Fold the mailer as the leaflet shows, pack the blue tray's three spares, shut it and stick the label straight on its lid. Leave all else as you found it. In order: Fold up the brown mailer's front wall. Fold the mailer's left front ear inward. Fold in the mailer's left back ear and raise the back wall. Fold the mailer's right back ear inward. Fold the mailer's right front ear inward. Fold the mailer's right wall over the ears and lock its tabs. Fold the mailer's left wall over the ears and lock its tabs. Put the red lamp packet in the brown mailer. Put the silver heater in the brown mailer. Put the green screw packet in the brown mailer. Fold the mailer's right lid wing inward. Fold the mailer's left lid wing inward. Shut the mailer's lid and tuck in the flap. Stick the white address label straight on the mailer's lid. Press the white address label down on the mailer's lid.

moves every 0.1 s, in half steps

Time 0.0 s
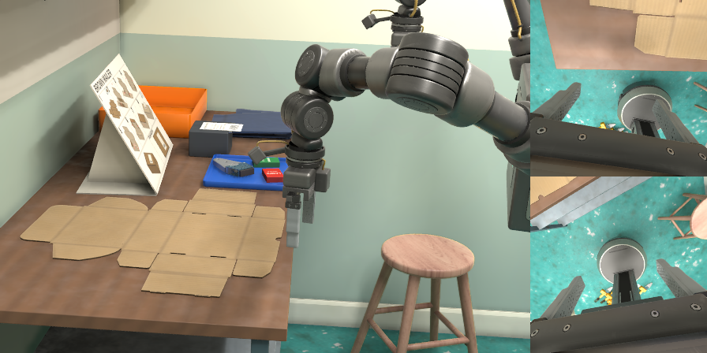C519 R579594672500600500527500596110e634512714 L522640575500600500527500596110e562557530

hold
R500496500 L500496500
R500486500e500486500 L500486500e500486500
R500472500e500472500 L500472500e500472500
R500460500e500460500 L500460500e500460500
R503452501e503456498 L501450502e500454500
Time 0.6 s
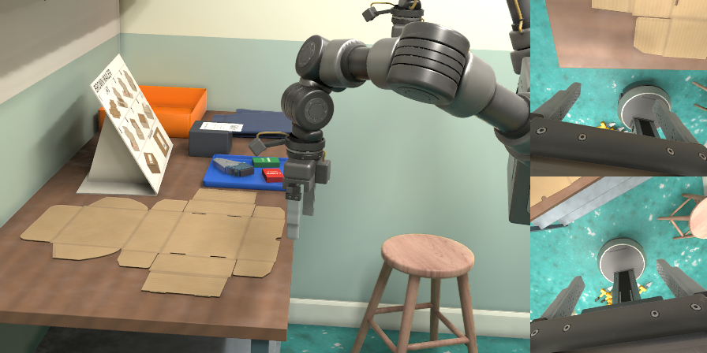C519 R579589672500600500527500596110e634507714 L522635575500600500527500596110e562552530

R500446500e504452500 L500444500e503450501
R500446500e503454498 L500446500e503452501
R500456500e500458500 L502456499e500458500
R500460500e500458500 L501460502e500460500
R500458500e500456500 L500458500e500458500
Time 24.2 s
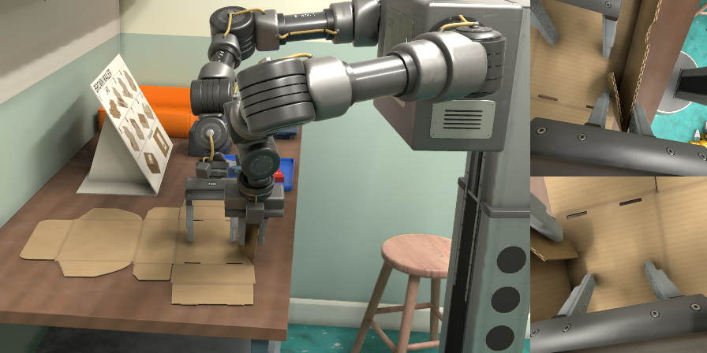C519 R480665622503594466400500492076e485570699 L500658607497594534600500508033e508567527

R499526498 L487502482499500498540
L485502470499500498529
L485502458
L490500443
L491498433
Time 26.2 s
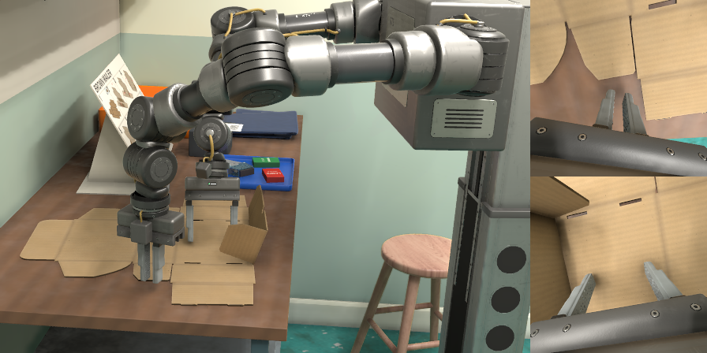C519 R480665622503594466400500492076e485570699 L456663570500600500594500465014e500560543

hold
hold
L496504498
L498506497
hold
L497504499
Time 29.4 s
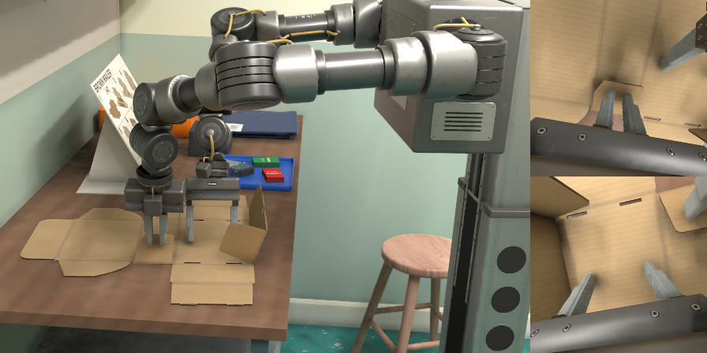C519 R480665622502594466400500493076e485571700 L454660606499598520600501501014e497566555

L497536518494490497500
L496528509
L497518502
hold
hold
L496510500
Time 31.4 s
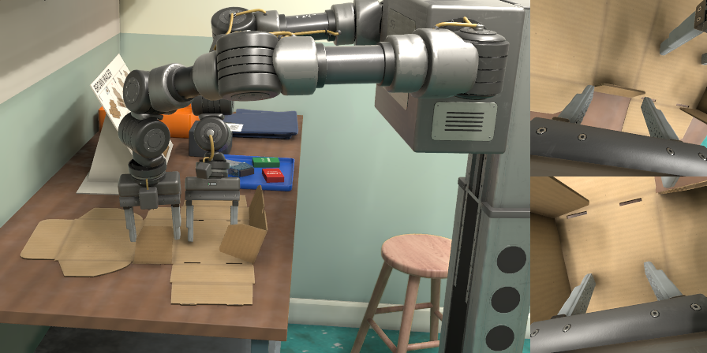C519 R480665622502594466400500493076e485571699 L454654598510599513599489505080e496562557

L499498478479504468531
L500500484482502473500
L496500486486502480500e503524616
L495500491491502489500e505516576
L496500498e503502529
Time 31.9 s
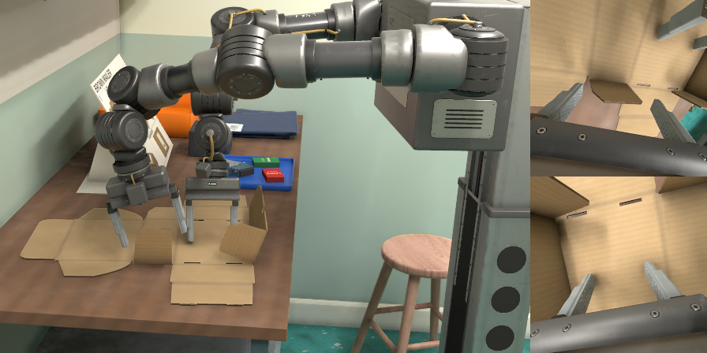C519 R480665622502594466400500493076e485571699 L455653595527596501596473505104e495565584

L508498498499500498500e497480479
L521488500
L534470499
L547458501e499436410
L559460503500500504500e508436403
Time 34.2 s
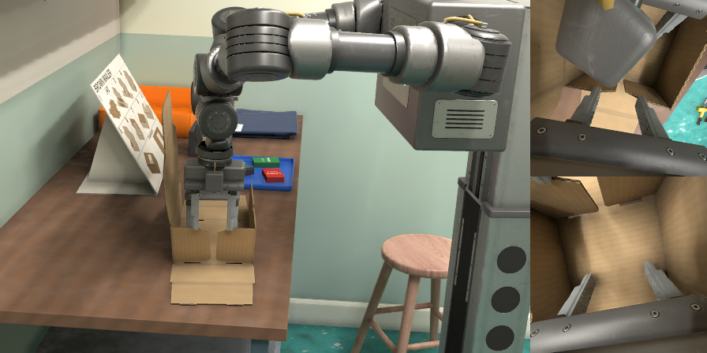C519 R480665622502594466400500493076e485571699 L482648597499600500600501506053e500552545

R498494513500498500460 L498532497
R494470538497500499460e497472550 L498534497
R485450562490500499460e498462589 L498538497
R476462586485500497460e506474619
R470486600479500496460e518500635
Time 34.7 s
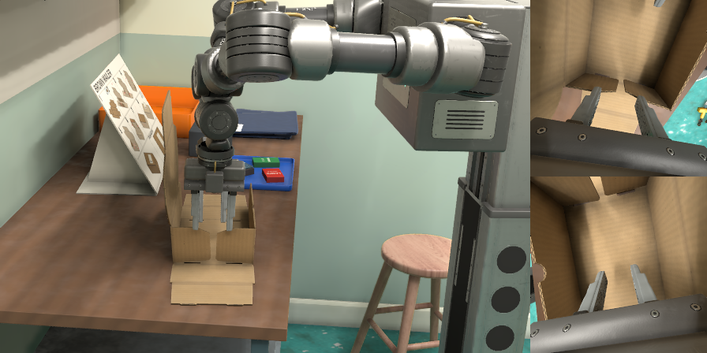C519 R479658633503592461400500492030e485566715 L482648597498600500600502506053e500552545

R465500608476502495470e530514640
R468504609476502495500e539514635
R467502607476502495500
R467500607476502495500
R465500608476502495500
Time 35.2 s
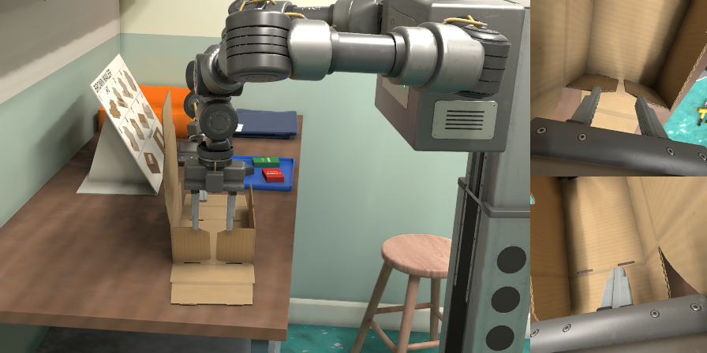C519 R472657661505582443400501494000e495569747 L482648597498600500600502506053e500552545

R460502602479502496500 L499538494
R433504569485500497500
R408508528492500498500e484504472
R412516475
R440524440
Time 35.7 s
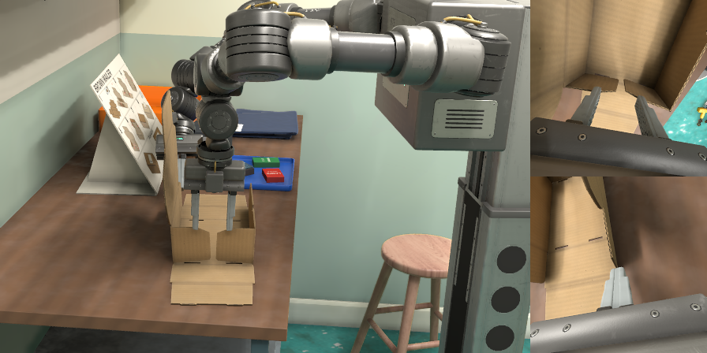C519 R456657675506574433400502494000e498571751 L482648597498600500600502506053e500552545

R501522446506502506500
R553512472511504512500
R580502479517508518500
R579498461521508520500e507484517
R562500439523508524500e484482477
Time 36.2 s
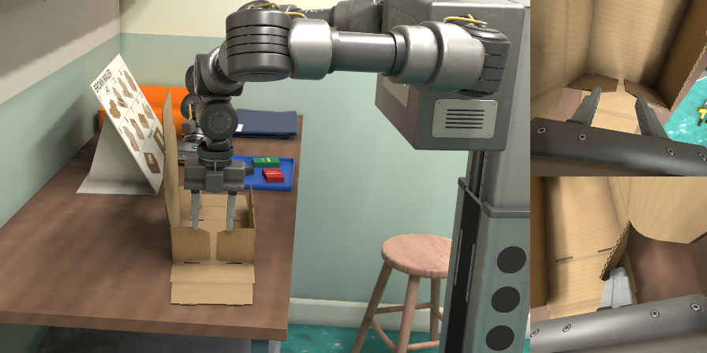C519 R467659665494581441400491498000e498571751 L482648597498600500600502506053e500552545

R543500422524508525500
R516504419527510526500
R493504421525510527500
R468504428522510526500
R455506438519508521500
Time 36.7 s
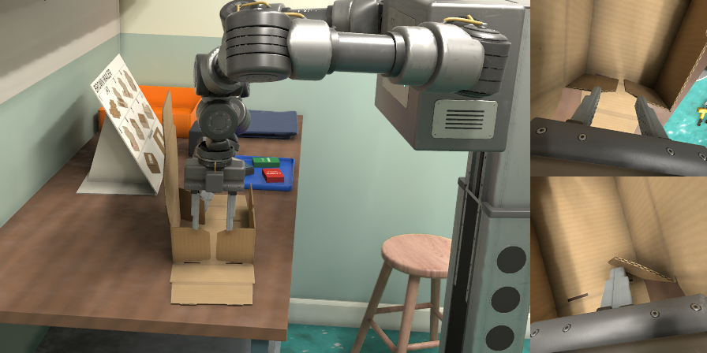C519 R472659646470587461405468502000e488569729 L482648597498600501600502506053e500552545

R451506455512504514500
R458506471506502506500
R471506487e497496479
R485506495
hold
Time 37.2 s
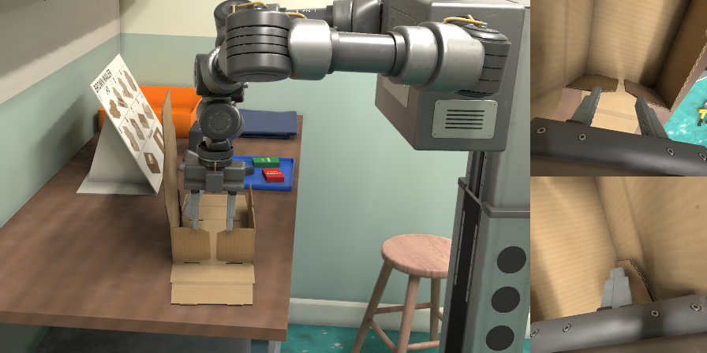C519 R465659640464587466408462502000e486568718 L481648597498600501600502506053e500552545

hold
R492506498500500500500
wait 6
R505504509497500495500
R522502522495498491500
R550500543493496488500
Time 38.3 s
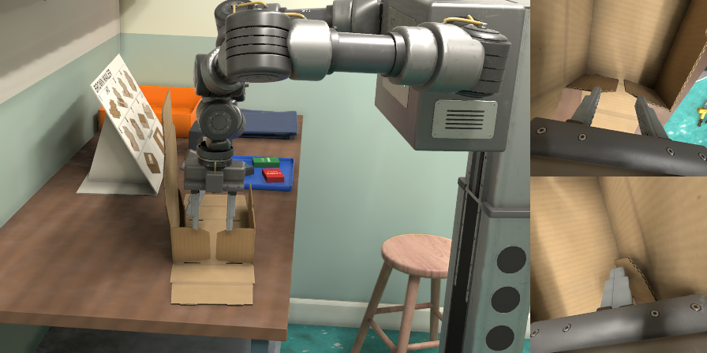C519 R467659642466587465407464502000e487568721 L481648597498600501600502506053e500552545

R570496557490496487500
R577496569494496485500e525494587
R573496578500496484500e526486582
R555500591503496477500e533478585
R543504602504494470500e542476596
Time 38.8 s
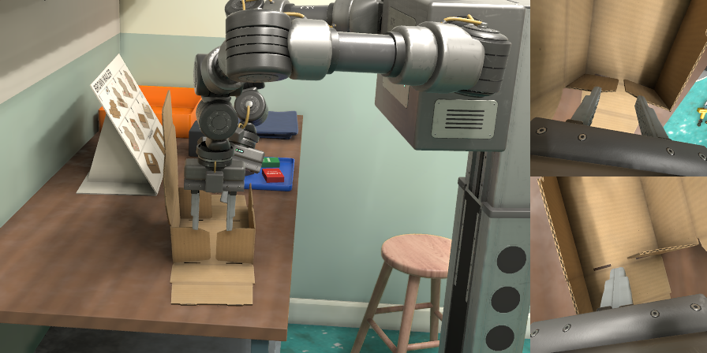C519 R484657657476589461403474501000e493566743 L481648597498600501600502506053e500552545

R539506604504494467500
R549508592505494472500
R566512550503496482500
R575514505
R538514462500500500500
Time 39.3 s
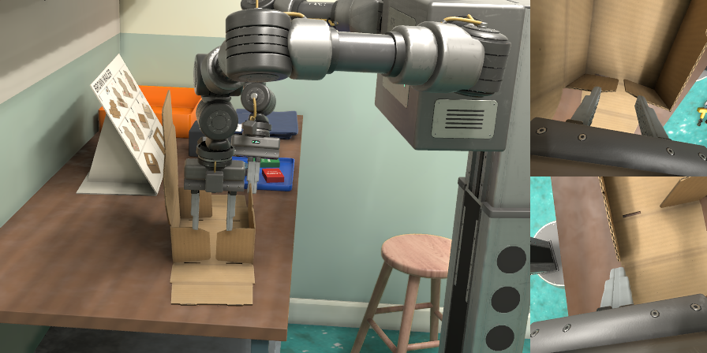C519 R501659677496592462400494496000e501565758 L481648597498600500600502506053e500552545

R483510443
R436506445e465490444
R415500457502500496500
R416498451505500493500
R431500433507498492500
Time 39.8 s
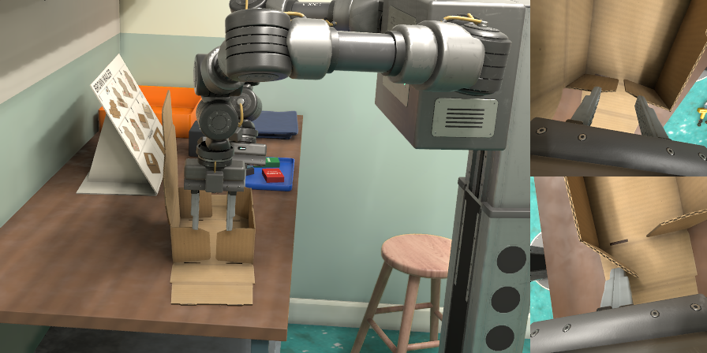C519 R490659665497593463400496496000e494564744 L481648597498600501600502506053e500552545

R460502415508498491500
R487502406511498491500
R518504416513498490500
R537504428509498492500e482498409
R539506452506500494500e490496439
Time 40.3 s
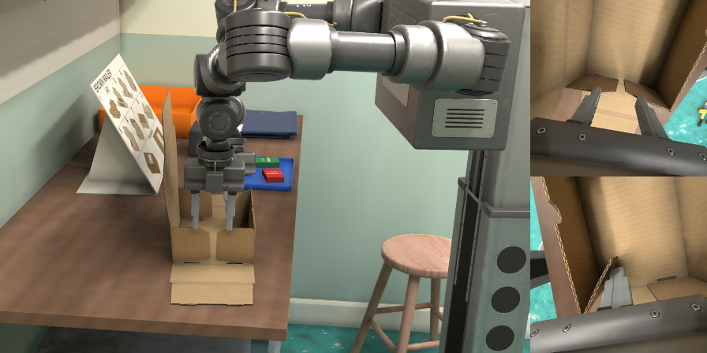C519 R489659645505596471400504494000e486563719 L481648597498600501600502506053e499552545

R532506472e495498464
R516504488e499506487
hold
hold
hold
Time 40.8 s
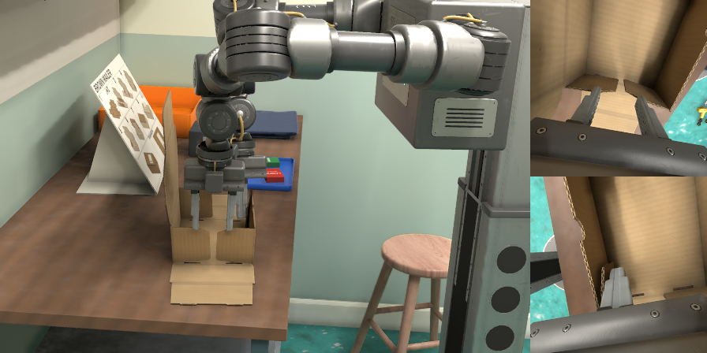C519 R494659641506596472400505495000e485564714 L482648597498600501600502506053e500552545

hold
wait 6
R486490499
R475474501
R457446506
R445428513502498499500
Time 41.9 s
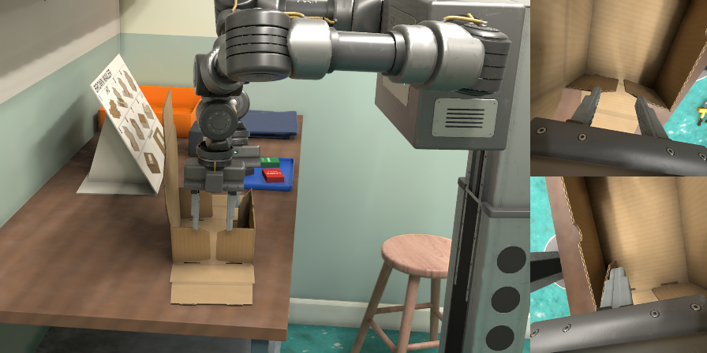C519 R489651642506596472400504494000e485559716 L482648597498600501600502506053e500552545

R443426529504492502500
R451440542507482505500e509436523
R466466552508472507500e510448517
R476486551509466508500
R483500551512464509500
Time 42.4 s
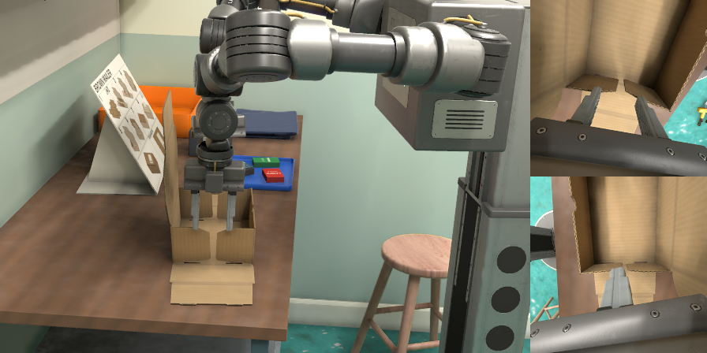C519 R481640654505598480403499474000e487545722 L481648597498600501600502506053e500552545

R483504551513462511500
R483504551512462509500
R483506551512462509500
R485510550509462508500
R486514552508462507500
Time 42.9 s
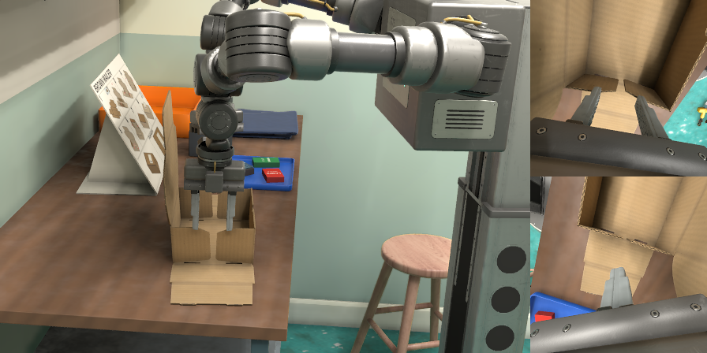C519 R479641667501599490418495443000e489541725 L481648597498600501600502506053e500552545

R486520552507462505500
R488526551506460503500e506498522
R490528550505460501500e506500522
R490528550503460501500e507504528
R489528548503460501500e507524535
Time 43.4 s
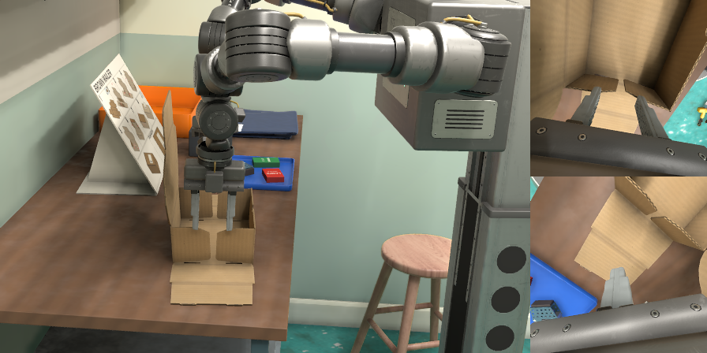C519 R478646681501600494442496419000e490541731 L481648597498600501600502506053e500552545

R488530551505460501500e507528540
R488532551505460501500e508528537
R489530548505460501500e508528534
R490530550505460501500e510532538
R490530547504460502500e513540543
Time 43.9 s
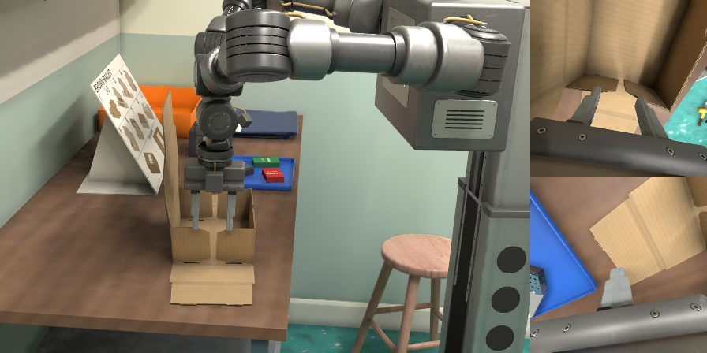C519 R476653694500600499474499403000e492549741 L481648597498600501600502506053e500552545

R489538541503460501500
R490544531503460501500
R492546518502464499500
R494540510500472500500e502530503
R495526503500484500500e502524508
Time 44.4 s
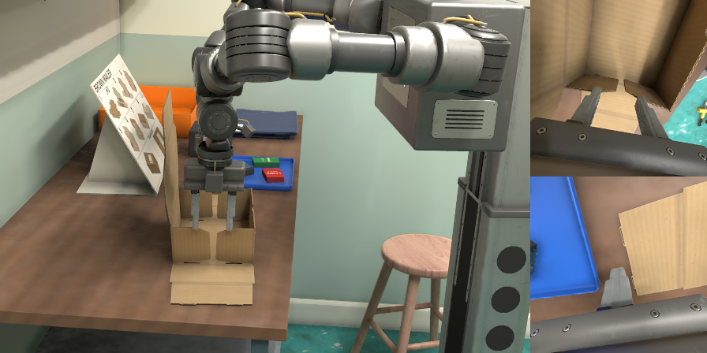C519 R476662700500600500502500400000e494557745 L481648597498600501600502506053e500552545

R496512500
hold
hold
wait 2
R494504497
R491506496
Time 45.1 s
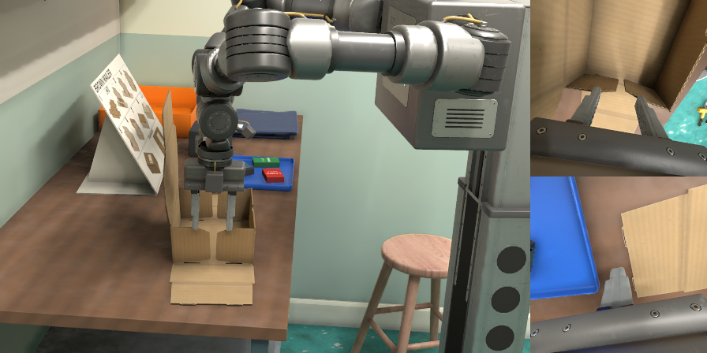C519 R476663700499600500505500400000e494558746 L481648597498600501600502506053e500552545

R488506495
hold
hold
hold
R496510498
R496516498
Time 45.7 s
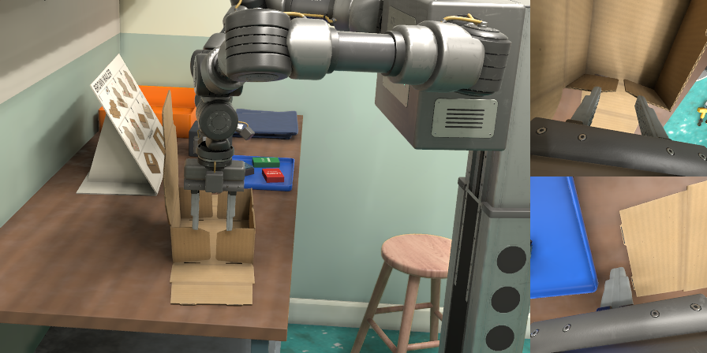C519 R475664700499600500505500400000e494559745 L481648597498600501600502506053e500552545

R499520498
R498520497
R498514492
R496508486501500497500
R494504482
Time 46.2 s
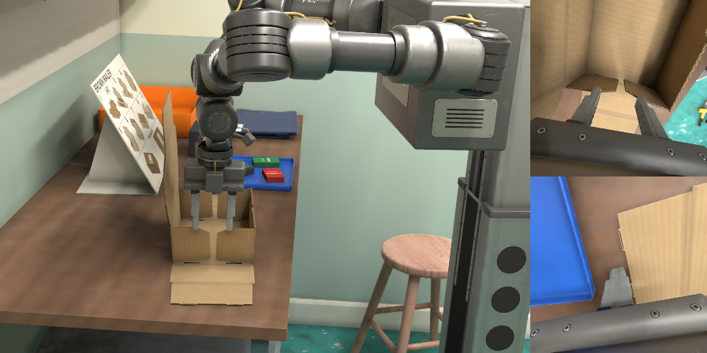C519 R476667699500600500505500400000e493561744 L481648597498600501600502506053e500552545

R494504482
R494500485
R496496489
R495486487496500500500
R495480484488500500500
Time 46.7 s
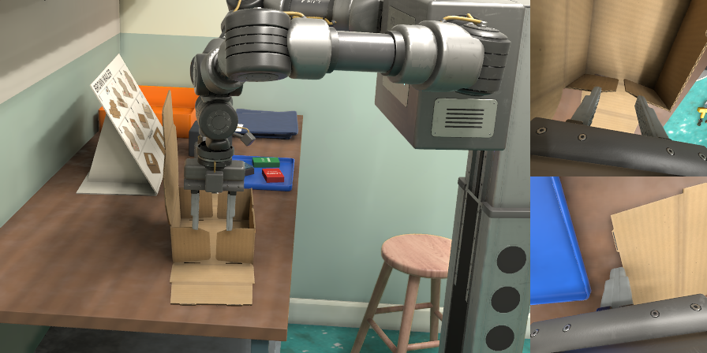C519 R476665697500600500504500400000e493560743 L481648597498600500600502506053e499552545

R494474482474500499500
R495474480464498498500
R494476478457498497500
R493480476455500498500
R495484475455500498500
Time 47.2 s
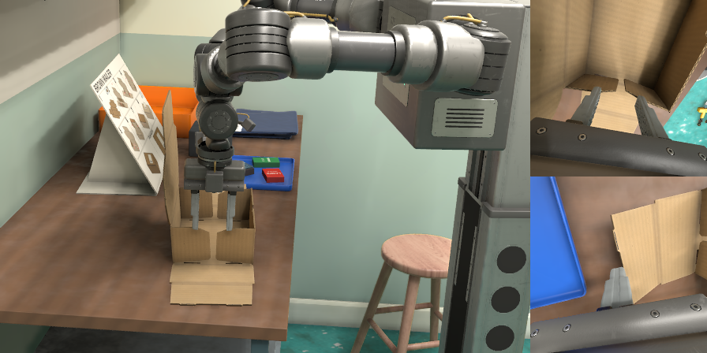C519 R476659695501596473504473404000e502561759 L481648597498600500600502506053e499552545

R494486473455500498500
R494488469454500497500
R494492466456500496500e531526533
R495498468457500497500e530532529
R495502468458500499510
